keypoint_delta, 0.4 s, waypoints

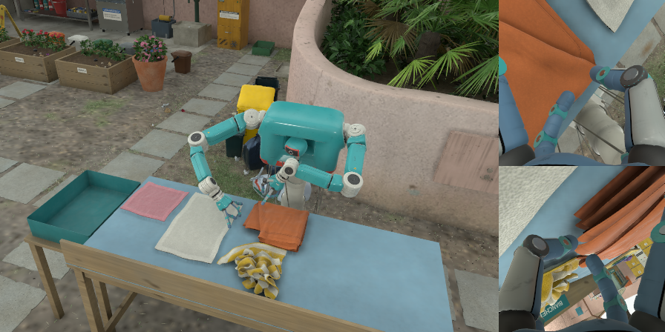R 2 1236 1457, 69 70 -21, 67 -72 -20, 16, tips 0 -14 123, 93 0 111, 0 15 123, -92 0 112. L 147 1159 1549, -46 87 15, -84 -49 26, 26, tips 0 20 123, 96 0 108, 0 -20 123, -95 0 110. Base. Camera 2095, 3 54 84, 100 -5 0

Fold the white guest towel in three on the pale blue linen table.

R500500500497503501503497499t500500500i503500497m500500500r496500497 L500500500496498501504502498t500500500i501500500m500499501r498500499 B499499468
